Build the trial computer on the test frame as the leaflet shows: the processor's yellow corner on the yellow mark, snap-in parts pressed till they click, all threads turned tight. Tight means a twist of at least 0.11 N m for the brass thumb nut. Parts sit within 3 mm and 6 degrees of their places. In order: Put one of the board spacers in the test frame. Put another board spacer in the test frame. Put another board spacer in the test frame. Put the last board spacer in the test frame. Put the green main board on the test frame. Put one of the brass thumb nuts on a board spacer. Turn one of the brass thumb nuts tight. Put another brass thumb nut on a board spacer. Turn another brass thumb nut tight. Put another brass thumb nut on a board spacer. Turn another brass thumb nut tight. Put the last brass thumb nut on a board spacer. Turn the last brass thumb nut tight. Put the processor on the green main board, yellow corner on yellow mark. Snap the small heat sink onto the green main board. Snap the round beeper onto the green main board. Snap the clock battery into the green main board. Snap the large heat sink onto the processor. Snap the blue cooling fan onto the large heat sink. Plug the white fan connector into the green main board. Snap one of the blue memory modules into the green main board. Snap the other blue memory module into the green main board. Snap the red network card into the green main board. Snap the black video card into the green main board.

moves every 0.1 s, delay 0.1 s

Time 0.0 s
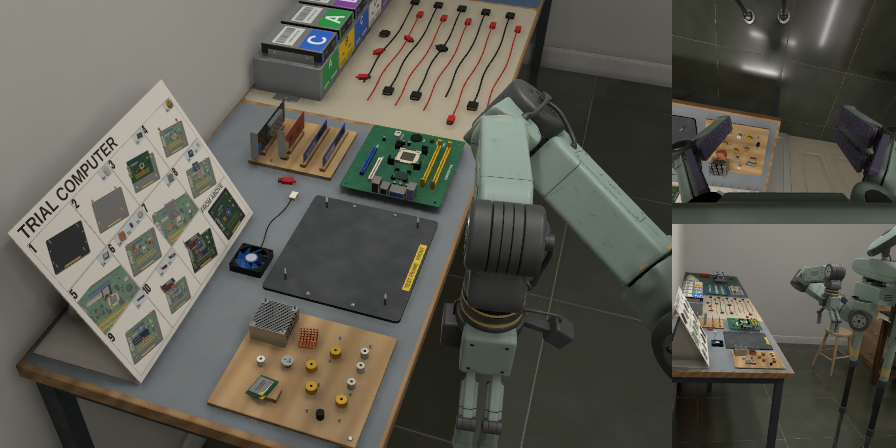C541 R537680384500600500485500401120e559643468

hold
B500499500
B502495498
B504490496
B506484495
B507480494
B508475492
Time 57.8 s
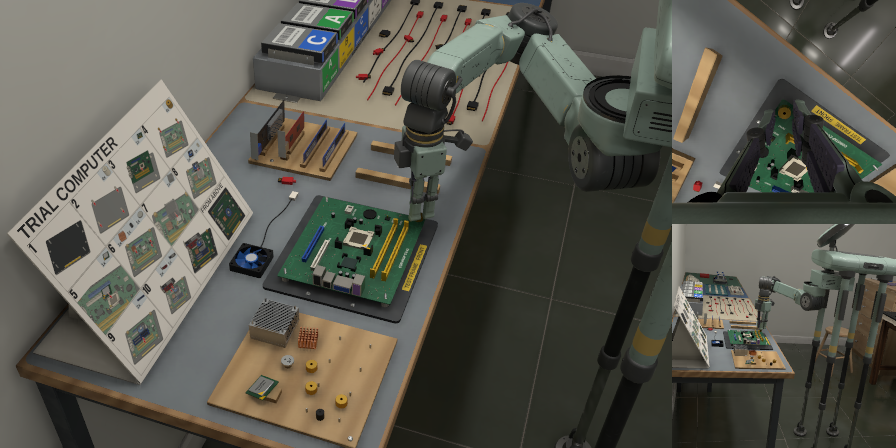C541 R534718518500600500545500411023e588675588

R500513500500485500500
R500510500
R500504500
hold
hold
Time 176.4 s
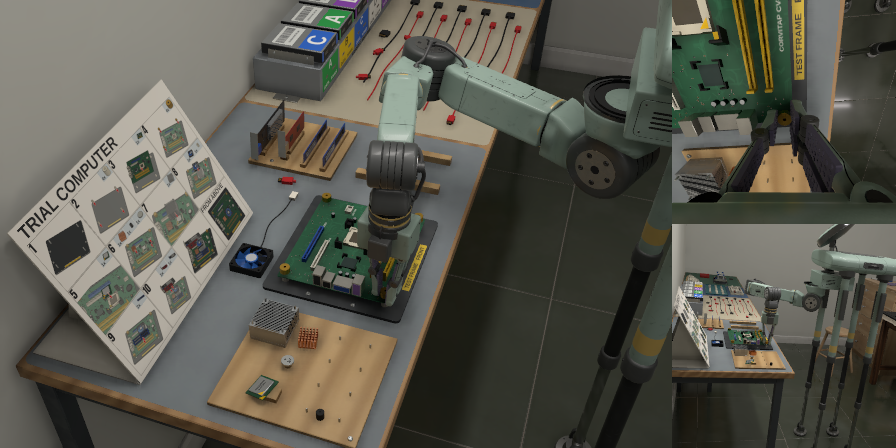C541 R517722470499600500582501442015e538670557

R500500499500556500500
R500500500500556500500
R500500500500557500500
R500500500500556501500
R500500499500557501500
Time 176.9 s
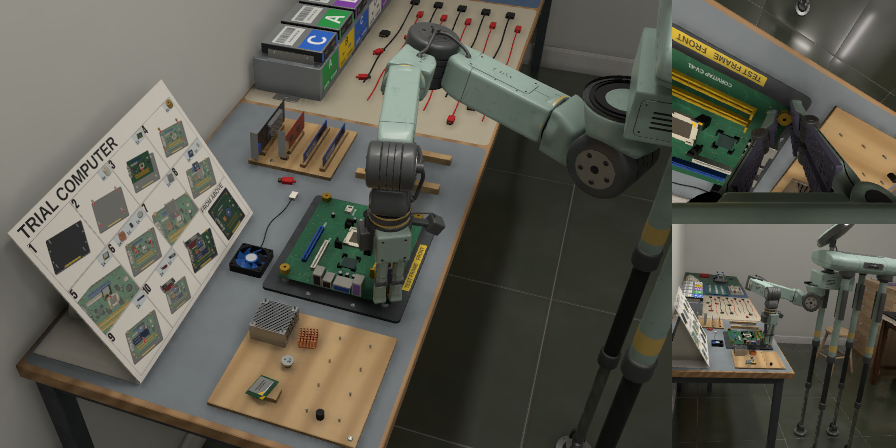C541 R517722469500600500494500400015e539663557

R500500499500557500500
R500500500500557500500
R500500500500556500500
R500500500500557500500
R500500500501557500500e502487497
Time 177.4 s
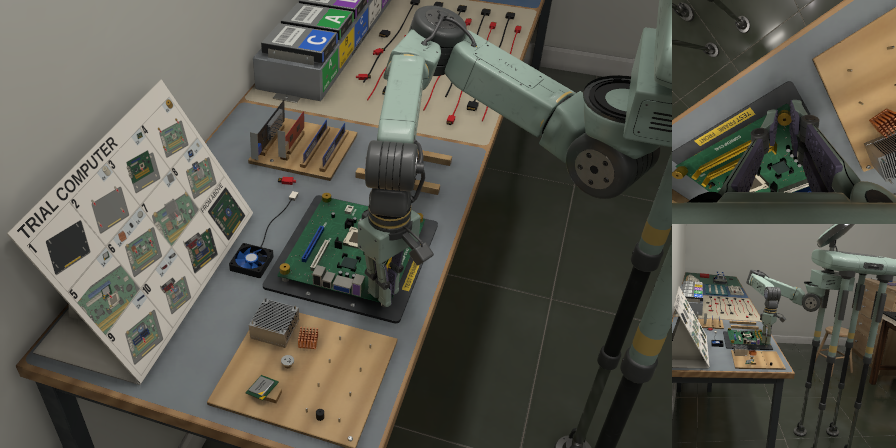C541 R518722469501600500411500455015e541656557

R500500500501556500500
R500500500500557501500
R500500500500557501500e504487498
R500500500501556500500e499500499
R500500500501556500500
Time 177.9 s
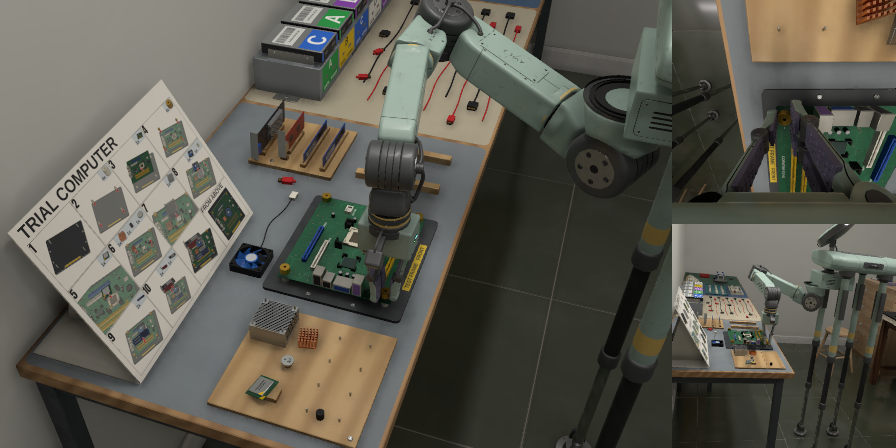C541 R517722469500600500415501553015e542651556

R500500500500556500500e500500500
R500500500500557500500e500503501
R500500500501557500500
R500500500501557500500e499503501
R500500500501557500500e499503502
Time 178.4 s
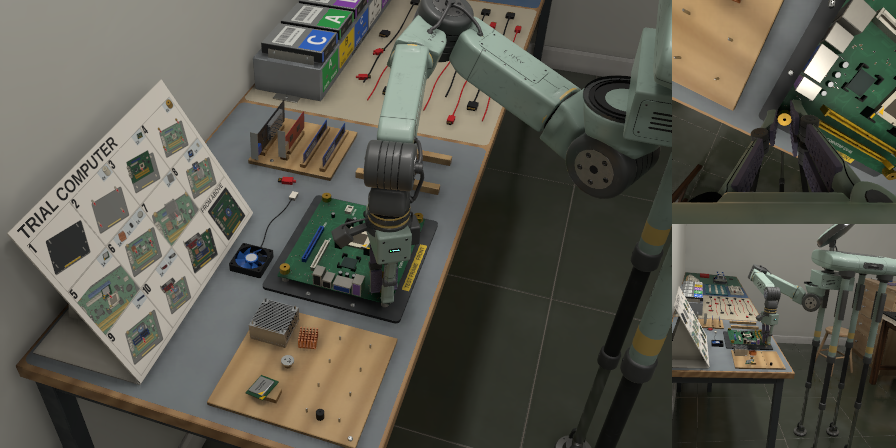C541 R517722469500600499501501600015e542650556

R500500500500558500500e500499500
R500500500500557500500e499502500
R500500500501557500500
R500500500500557500500e502491496
R500500500500554501500
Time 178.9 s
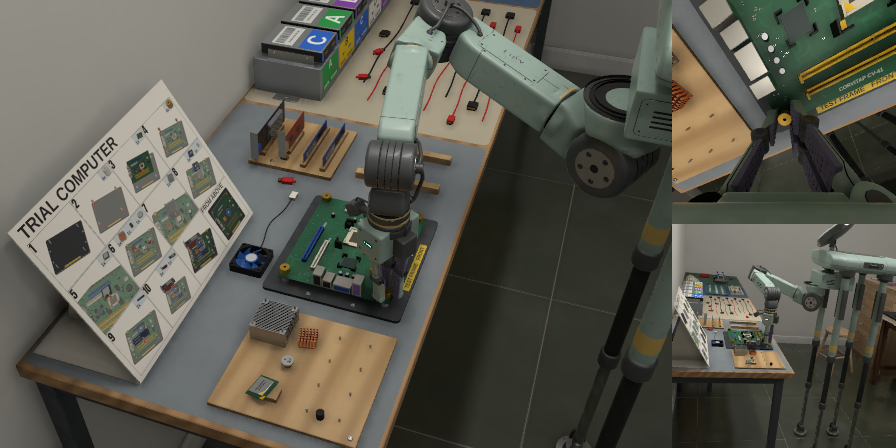C541 R517722469500600500587500550015e543649555

R500500500500533500500
R500500500500513500500
hold
hold
R500500499500500500510
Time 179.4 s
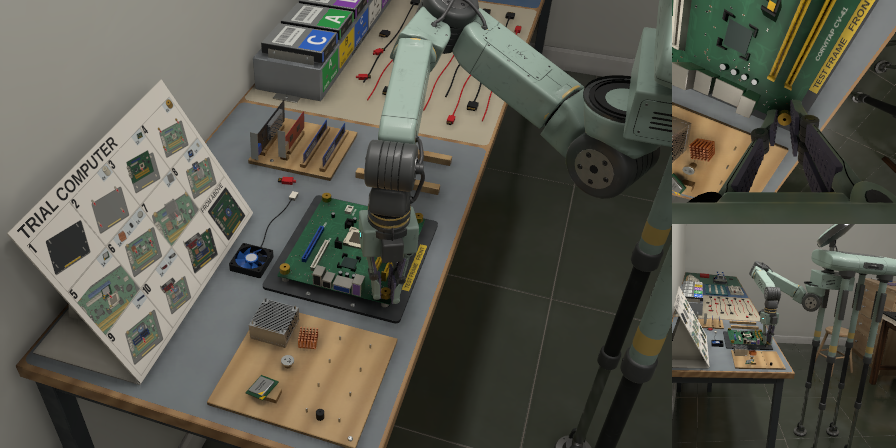C541 R517722469500600500599500512015e543646555

R500500499500500500508
hold
hold
R500500501500496500500
R500500500500475500500
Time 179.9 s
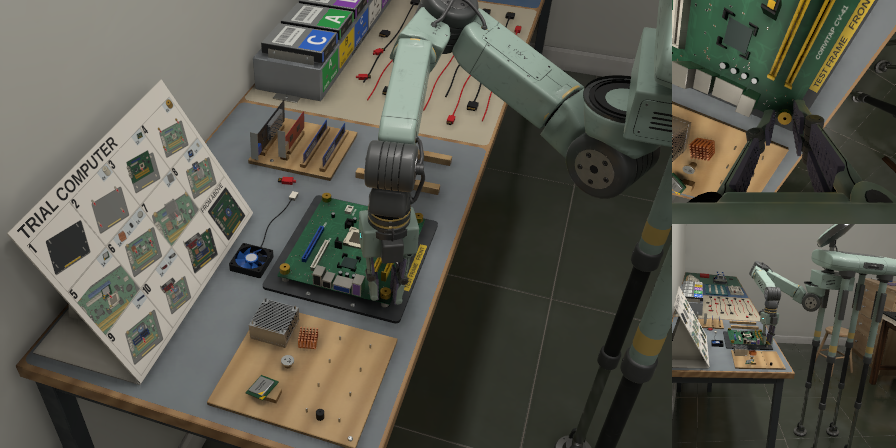C541 R517722469500600500599500512024e543646555

R500500500500453500500
R500501500500442500500
R500501500500441500500e494522504
R501500499500441500500
R500500499500440500500
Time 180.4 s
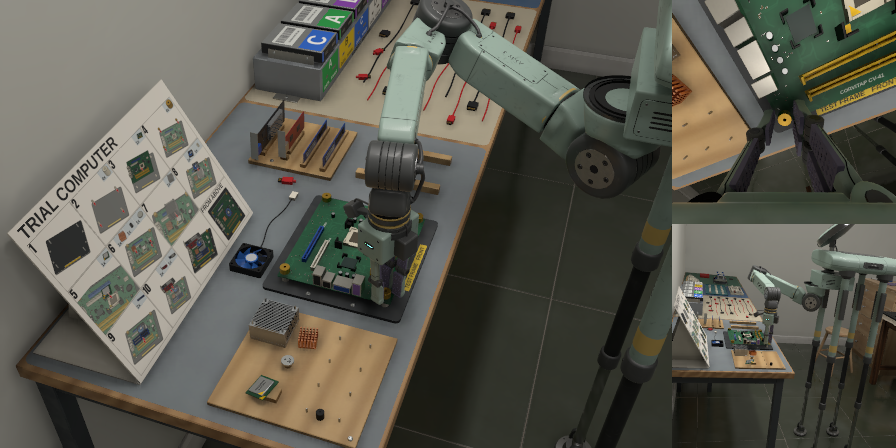C541 R517722469500600499554501584023e541656557

R500500500500439500500
R500500500500439500500
R500500500500439500500e496517500
R501500500500441500500
R501500500500440499500
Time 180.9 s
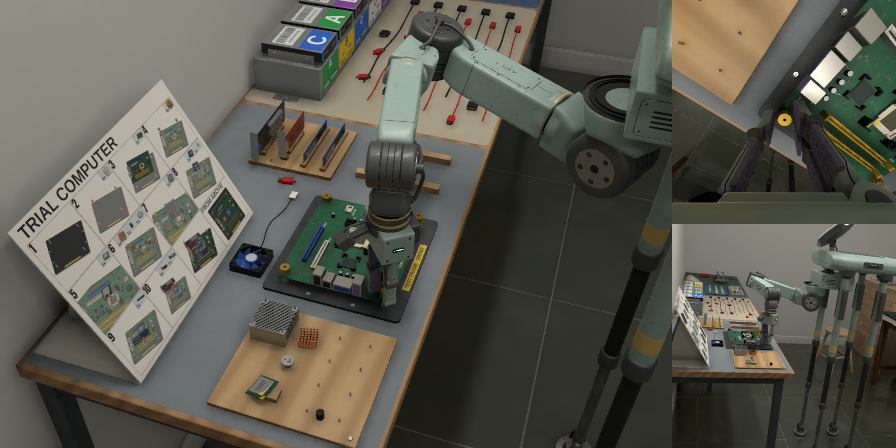C541 R517722469500600499450501586023e539664557

R500500500500439500500
R500500500500440500500
R500500500500439500500e497514499
R500500501500439500500
R500500500500440500500
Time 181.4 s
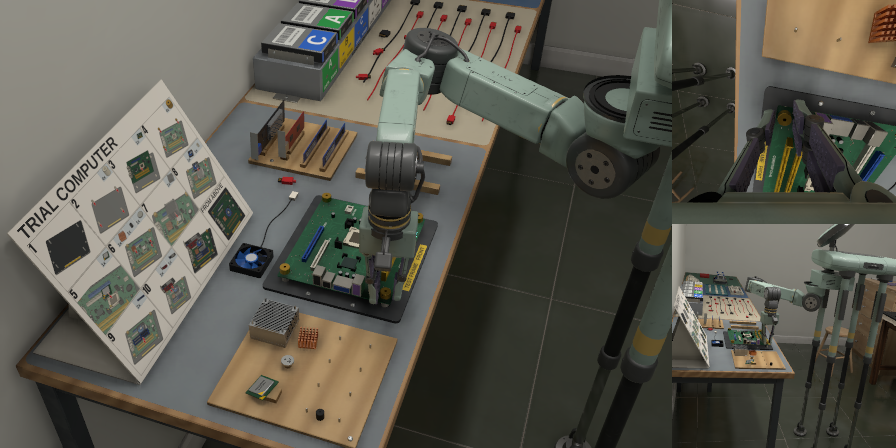C541 R517722469500600500400500493023e538671557

R500500500501441500500
R500500500500439500500
R500501501500439500500e501497500
R500500501500439500500
R500500500500441500500
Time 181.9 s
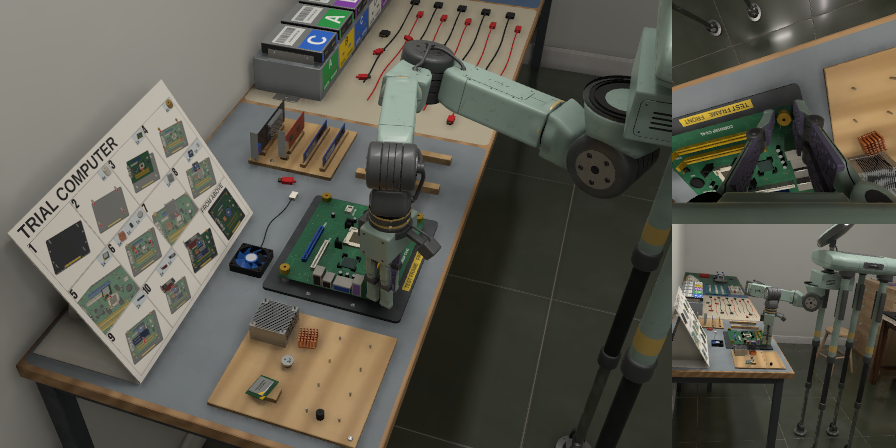C541 R517722469500600500459500409023e537672557

R499500500500439499500
R499500500501439500500e499503500
R499500500500440500500e502489502
R500500499500440500500
R500500500500445500500
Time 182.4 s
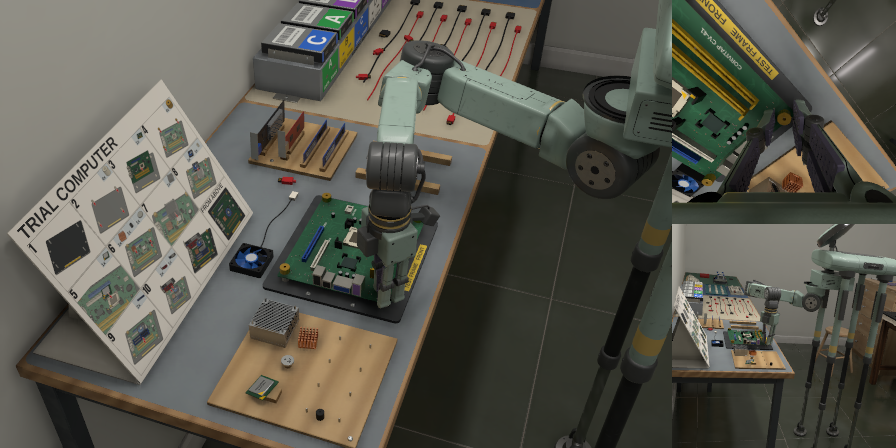C541 R517722469500600500563500423023e537672557

R500501500500465500500
R500500500500487500500
hold
R500500500
R500500500500500500477
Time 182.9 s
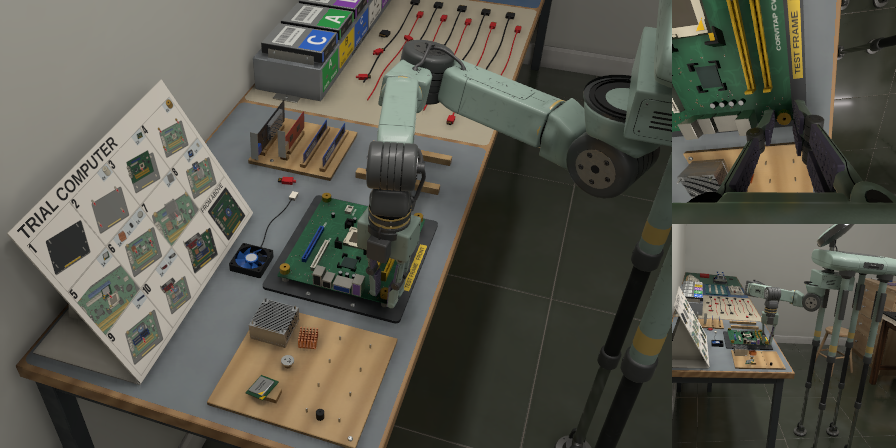C541 R517722469499600500590500456023e537673557

R500500500
hold
hold
hold
hold
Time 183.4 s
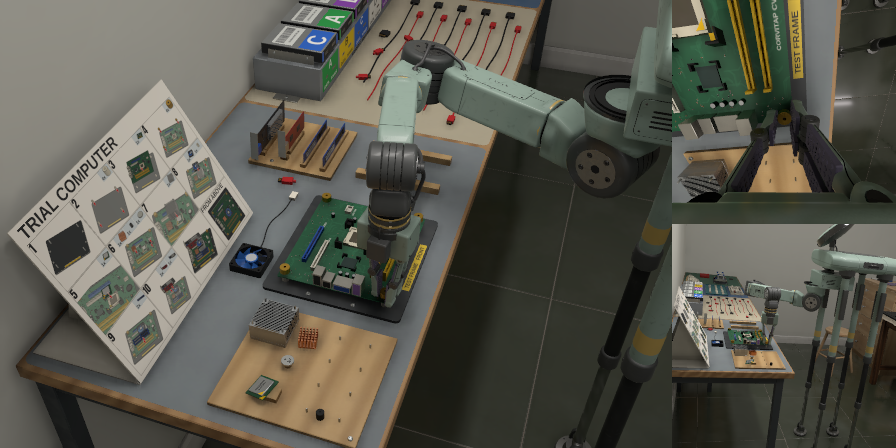C541 R517722469499600500590500456016e537673557

hold
hold
R500500500500504500500
R500500500500524500500
R500500500500547500500
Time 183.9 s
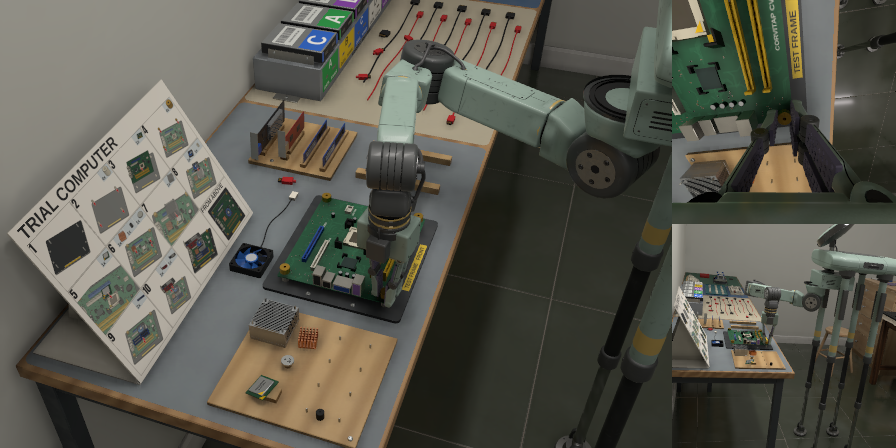C541 R517722469499600500583500444015e537673557

R500500501500558500500
R501500500500559500500
R501500500500561500500
R501500500500560500500
R501500500500560500500
